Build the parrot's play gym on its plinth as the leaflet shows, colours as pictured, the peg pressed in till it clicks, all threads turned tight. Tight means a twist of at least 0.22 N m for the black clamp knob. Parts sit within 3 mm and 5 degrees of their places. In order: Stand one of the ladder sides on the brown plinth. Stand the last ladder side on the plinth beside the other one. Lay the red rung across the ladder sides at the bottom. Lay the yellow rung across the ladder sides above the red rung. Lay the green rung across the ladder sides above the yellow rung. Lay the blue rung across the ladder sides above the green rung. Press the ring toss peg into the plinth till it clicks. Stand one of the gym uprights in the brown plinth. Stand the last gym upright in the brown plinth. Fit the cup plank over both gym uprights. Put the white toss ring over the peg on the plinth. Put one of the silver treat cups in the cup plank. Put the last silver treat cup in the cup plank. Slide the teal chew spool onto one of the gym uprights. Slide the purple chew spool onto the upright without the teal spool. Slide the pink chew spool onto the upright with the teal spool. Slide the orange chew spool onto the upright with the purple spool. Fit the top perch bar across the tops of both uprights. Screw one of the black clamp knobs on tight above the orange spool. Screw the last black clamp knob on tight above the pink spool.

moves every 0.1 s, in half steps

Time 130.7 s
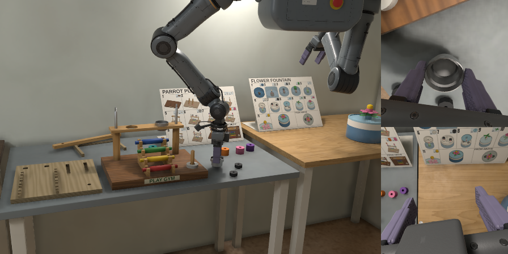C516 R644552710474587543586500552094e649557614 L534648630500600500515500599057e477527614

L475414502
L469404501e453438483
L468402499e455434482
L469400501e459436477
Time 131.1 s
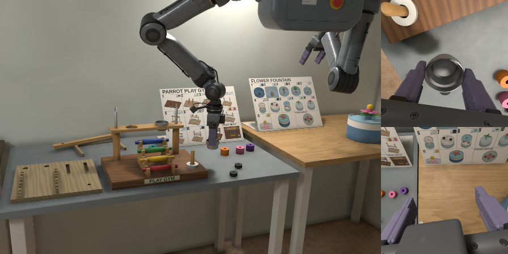C516 R644552710474587543586500552094e649557614 L528627630500600500515500599057e467513610

L467400500e464436474
L461402499e466432470
L455406501
L444416498
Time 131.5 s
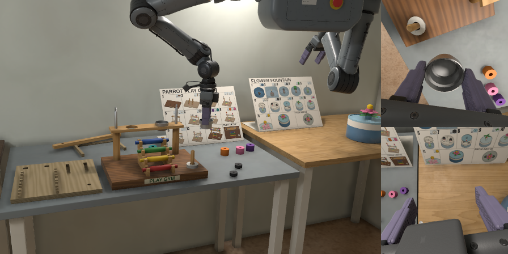C516 R644552710474587543586500552094e649557614 L520605630500600500515500599057e459499603

L431424500
L418438499
L408454498
L402470500
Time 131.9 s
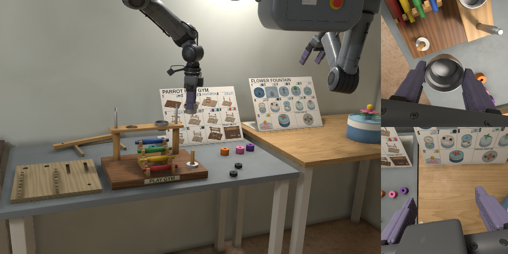C516 R644552709474587543585500552094e649557614 L502591630500600500515500599057e455482587

L397482500
L395494499
L395502499
L396508498
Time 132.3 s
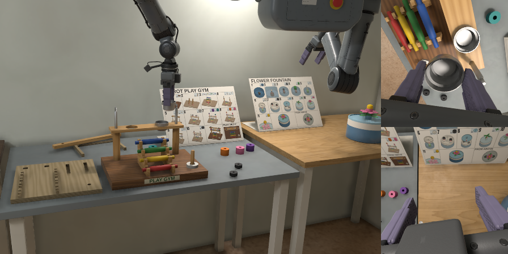C516 R644552709474587543586500552094e649557614 L479590630500600500515500599057e456473577

L396516498
L399526499
L403536498
L413550499
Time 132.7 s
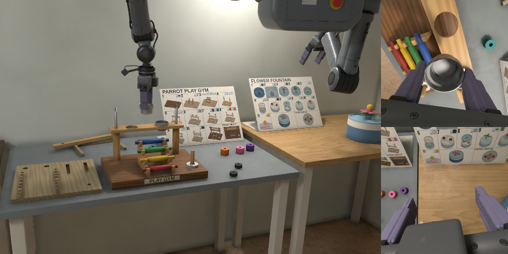C516 R644552709474587543586500552094e649557614 L457595630500600500515500599057e456473577

L423560500
L447554499
L468540499
L487520499
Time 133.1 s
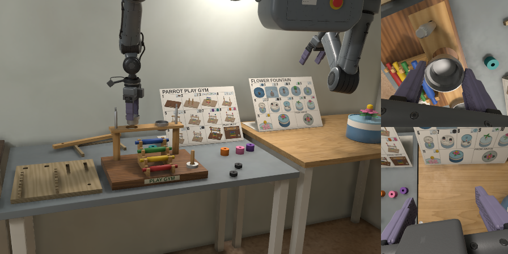C516 R644552709474587543586500552094e649557614 L444607630500600500515500599057e455480583

L496506501
hold
hold
hold
hold
